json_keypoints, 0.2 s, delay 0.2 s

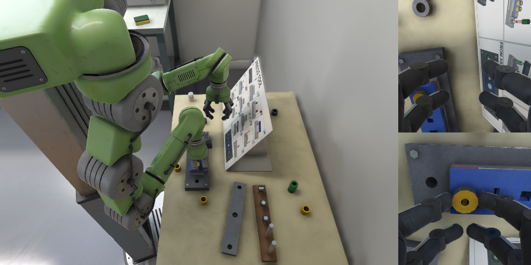R 253 -78 81, 6 -2 -100, 28 96 0, 21, tips 18 -18 147, 18 19 146, -18 9 144, -18 -10 144. L 389 85 149, 0 0 -100, 88 -48 0, 33, tips 19 25 147, 18 -24 146, -18 -24 147, -18 24 146. Base. Camera 113 -603 927, 17 62 -77, 94 -32 -5
{"right": {"points": [245.5, -75.6, 200.7, 247.5, -97.2, 80.9, 259.0, -58.0, 81.0], "thumb": [18.2, -17.7, 146.6], "index": [18.4, 19.2, 146.4], "middle": [-18.4, 9.3, 144.3], "ring": [-18.4, -9.6, 144.4]}, "left": {"points": [389.2, 85.3, 269.2, 412.2, 72.2, 149.2, 365.4, 97.5, 149.2], "thumb": [18.8, 24.8, 147.0], "index": [18.4, -24.4, 146.2], "middle": [-18.4, -23.9, 146.6], "ring": [-18.4, 24.2, 146.2]}, "base": [0.0, 0.0, 0.000]}

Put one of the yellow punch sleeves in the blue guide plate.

{"right": {"points": [239.3, -81.5, 200.3, 230.6, -93.3, 80.5, 253.9, -84.3, 80.5], "thumb": [18.2, -8.9, 143.8], "index": [17.4, 5.1, 141.2], "middle": [-18.4, 3.6, 142.1], "ring": [-18.4, -3.6, 141.8]}, "left": {"points": [389.1, 85.4, 269.3, 411.9, 72.4, 149.3, 365.4, 97.6, 149.3], "index": [18.4, -24.2, 146.2], "middle": [-18.4, -24.0, 146.0], "ring": [-18.4, 24.3, 146.1]}, "base": [-0.1, 0.0, 0.000]}
